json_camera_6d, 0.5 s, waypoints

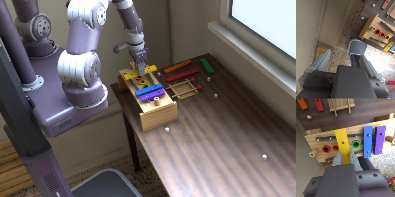R -36 -125 1431, 10 75 65, 38 58 -72, 27. L -262 -346 1483, 10 75 65, 60 48 -65, 94. Base. Camera 1743, -10 -75 -65
{"right": {"position": [-0.036, -0.125, 1.431], "rotation": [0.919, -0.322, 0.227, 0.380, 0.576, -0.724], "gripper": 0.027}, "left": {"position": [-0.262, -0.346, 1.483], "rotation": [0.797, -0.453, 0.400, 0.596, 0.478, -0.645], "gripper": 0.094}, "base": [0.000, 0.000, 0.000]}

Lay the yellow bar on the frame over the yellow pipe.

{"right": {"position": [-0.035, -0.120, 1.436], "rotation": [0.919, -0.322, 0.226, 0.380, 0.578, -0.722], "gripper": 0.017}, "left": {"position": [-0.263, -0.346, 1.483], "rotation": [0.797, -0.453, 0.401, 0.596, 0.478, -0.645], "gripper": 0.094}, "base": [0.000, 0.000, 0.000]}
